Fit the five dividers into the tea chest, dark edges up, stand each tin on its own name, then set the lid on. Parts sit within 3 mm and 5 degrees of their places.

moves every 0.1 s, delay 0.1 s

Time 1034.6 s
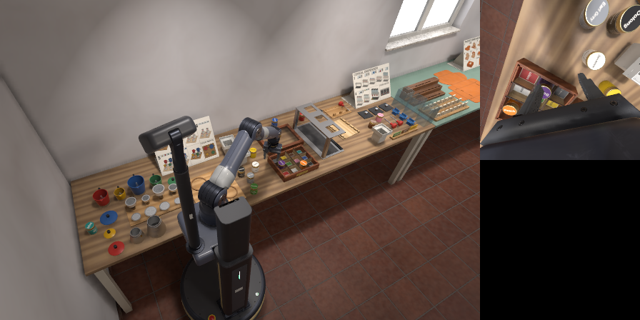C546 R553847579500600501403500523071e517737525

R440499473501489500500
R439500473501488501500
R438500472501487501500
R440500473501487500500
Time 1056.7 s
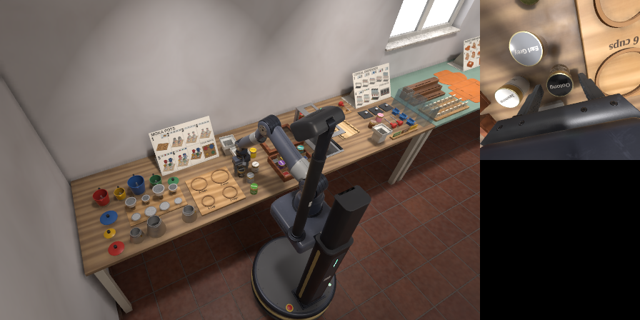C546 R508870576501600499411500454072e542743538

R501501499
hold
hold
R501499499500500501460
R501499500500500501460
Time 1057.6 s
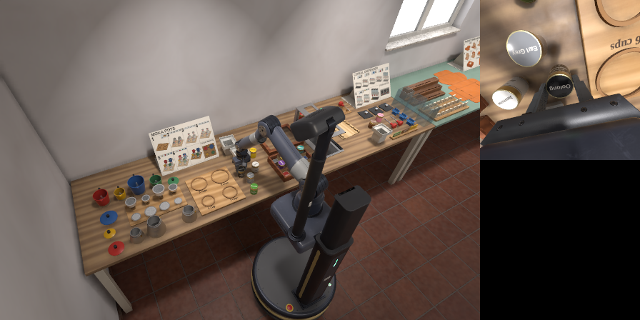C546 R508871576500600500411500454049e542744538

R501498500500500500490
R501491499500500500490
R501481499
R501468500
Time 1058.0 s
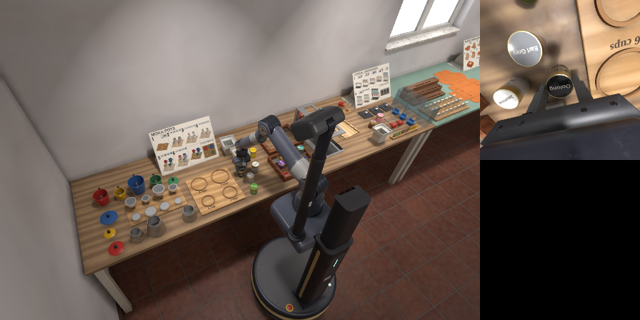C546 R508869576500600499411500454048e542743538

R502458500500501500500
R507452501500502500500
R514451502500503500500
R525456504500505500500
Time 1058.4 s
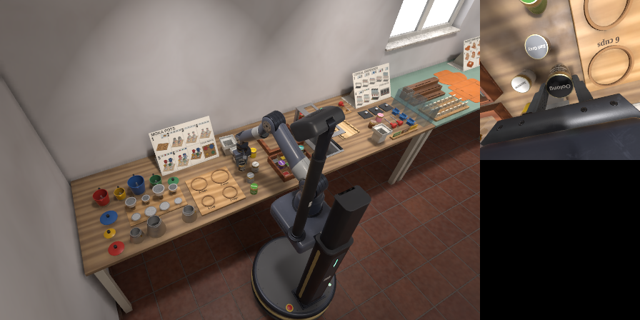C546 R510850576500600500410500456048e550728531

R536464506500508500500
R545476507500509500500
R549485508500509500500
R551492509500510499500
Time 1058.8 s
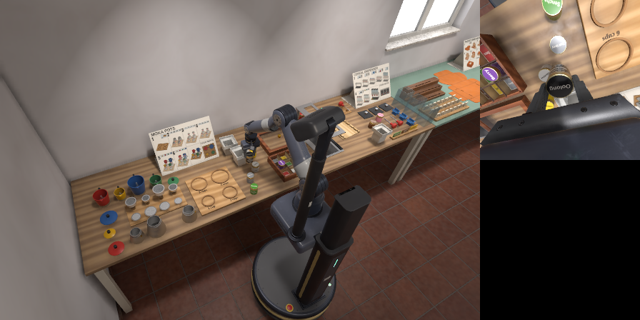C546 R527836579499600500406499467048e563718529

R552497510500510499500
R553499510500510500500
R553499509500510500500
R553499508500510499500
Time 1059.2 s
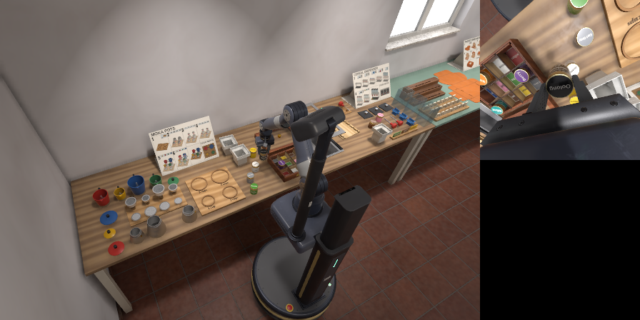C546 R546835582499600500402499480048e571715530

R551499509500510499500
R552499510500510500500
R552500509500510500500
R552500508500510499500
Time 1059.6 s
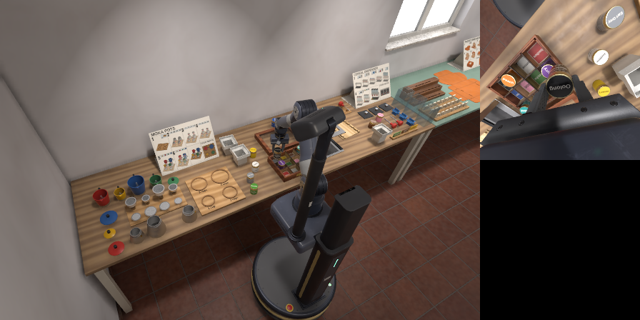C546 R572835587499600500400499498048e586713532

R551500508500510499500
R552499509500510499500
R552499509500510500500
R552500509500510500500
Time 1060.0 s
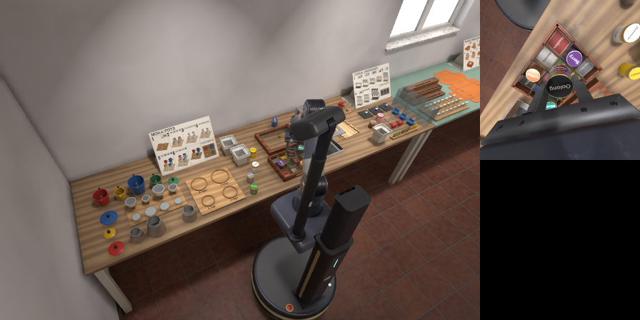C546 R592835590500600499401500511048e594714534

R551502509500510499500
R551505508500509499500
R549510508500508500500
R540517507500505500500
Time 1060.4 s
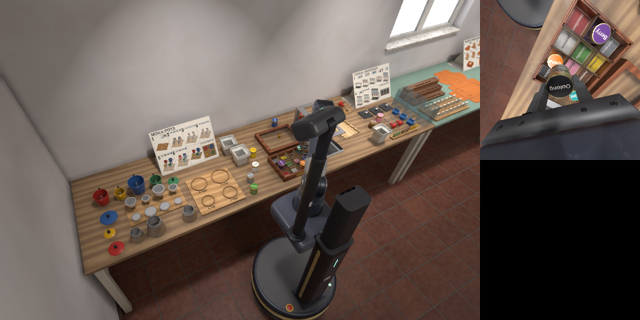C546 R615837594500600499403500526048e606717537

R530522505500503499500
R516521503
R506518501
R501512500
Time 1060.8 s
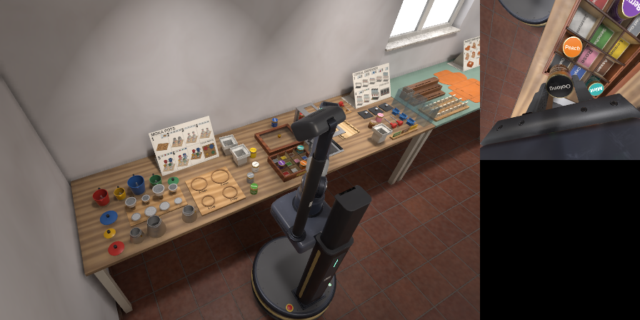C546 R629845596500600499405500531048e614724542

R500507499
R500504499
R500502499
hold
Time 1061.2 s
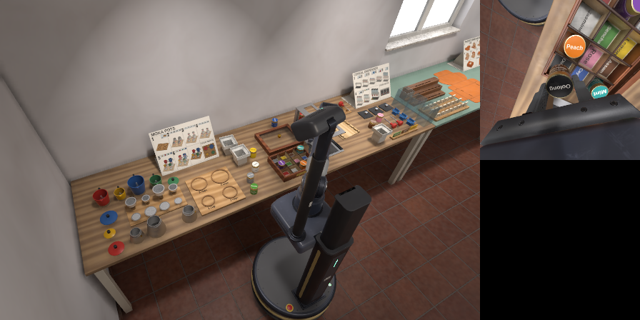C546 R629850597500600499405500531048e614727544

hold
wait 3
R499507499
R499516499
R500523499
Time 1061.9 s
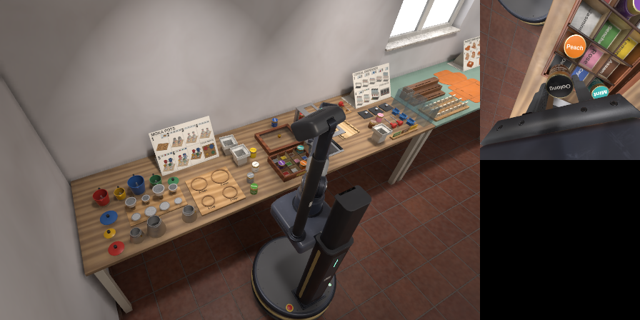C546 R629851596500600499405500531048e615727545

R500527499501500500500
R500528499
R500524499
R500517499
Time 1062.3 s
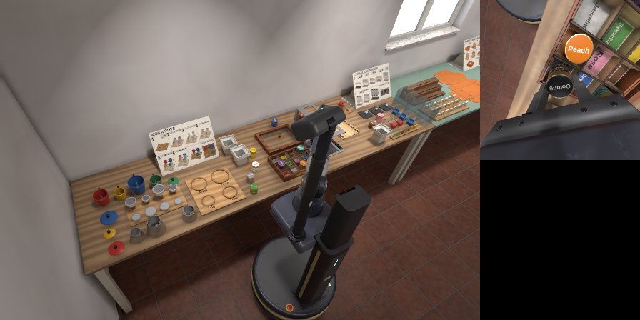C546 R629863596500600499405500531048e616735550

R499510499
hold
R500500500
hold
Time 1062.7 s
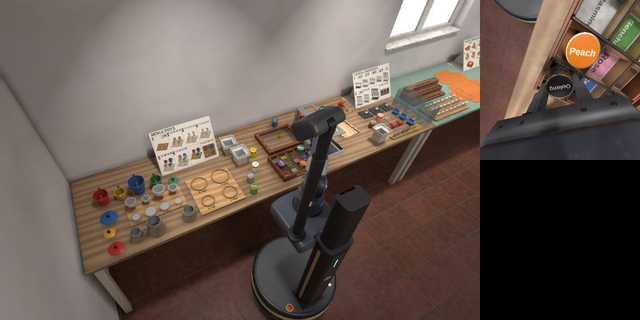C546 R629868596500600500405500531048e617738552

hold
hold
hold
R499500498
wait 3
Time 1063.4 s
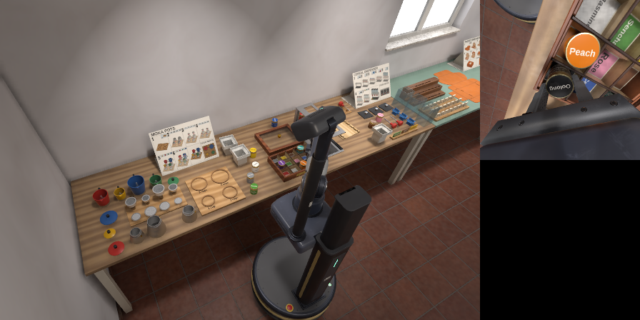C546 R629868596500600500405500531048e617738552

R500500499500500500523
hold
R500499499
hold
hold
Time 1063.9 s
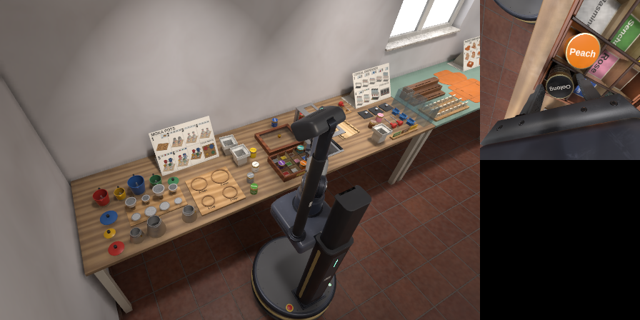C546 R629868596500600500405500531070e617738552

hold
R500497500
R500493500
R499485499
R499473498
